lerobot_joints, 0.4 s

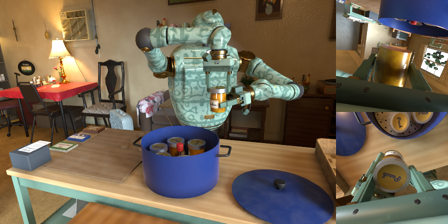R joints 130 24 -102 98 150 -106 -36, 467 -80 1092, 1 0 -100, -64 -77 -1, 70. L joints 68 31 -68 109 109 -30 -28, 467 -82 1034, 8 -98 -16, 100 8 1, 66. Torso joints 278. Base. Camera 1352 -452 1282, -94 17 -28, 19 98 -5
{"right_j1.pos": 129.6, "right_j2.pos": 24.1, "right_j3.pos": -101.5, "right_j4.pos": 97.7, "right_j5.pos": 149.9, "right_j6.pos": -106.1, "right_j7.pos": -36.3, "right_grip.pos": 64, "left_j1.pos": 68.4, "left_j2.pos": 31.2, "left_j3.pos": -67.9, "left_j4.pos": 109.1, "left_j5.pos": 109.4, "left_j6.pos": -30.4, "left_j7.pos": -28.0, "left_grip.pos": 60, "t1.pos": 277.7, "forward.pos": 0.0, "left.pos": 0.0, "turn_left.pos": 0.0}

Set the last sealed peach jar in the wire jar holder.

{"right_j1.pos": 140.0, "right_j2.pos": 20.7, "right_j3.pos": -115.0, "right_j4.pos": 97.5, "right_j5.pos": 154.2, "right_j6.pos": -93.9, "right_j7.pos": 5.3, "right_grip.pos": 53, "left_j1.pos": 68.6, "left_j2.pos": 31.2, "left_j3.pos": -68.1, "left_j4.pos": 109.2, "left_j5.pos": 109.0, "left_j6.pos": -30.3, "left_j7.pos": -27.7, "left_grip.pos": 51, "t1.pos": 277.8, "forward.pos": 0.0, "left.pos": 0.0, "turn_left.pos": 0.0}
